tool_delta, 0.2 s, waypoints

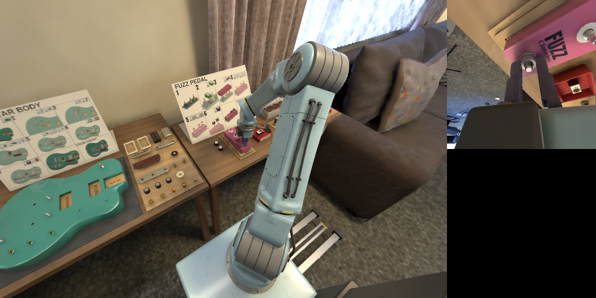R 100 577 578, -1 100 -1, -25 0 97, 18. Camera 1446, 0 73 68, 100 0 0

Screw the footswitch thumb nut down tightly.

R503499501500499558482
